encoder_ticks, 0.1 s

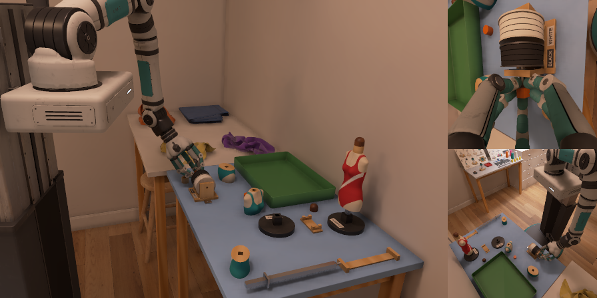R joints -73 68 103 -77 40 12, 337 380 57, 59 -20 -78, -52 65 -56, 19, tips 0 -15 147, 15 -4 147, 11 15 147, -11 15 147, -16 -5 147. Torso joints 833. Base. Camera 370 -829 615, 5 93 -36, 100 -4 2
1213,2821,3218,1170,2500,2188,19,0,-15,147,15,-4,147,11,15,147,-11,15,147,-16,-5,147,833,0,0,2048

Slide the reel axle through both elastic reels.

1214,2822,3218,1170,2500,2188,20,0,-15,147,16,-4,146,10,16,147,-10,15,146,-17,-5,147,833,0,0,2048
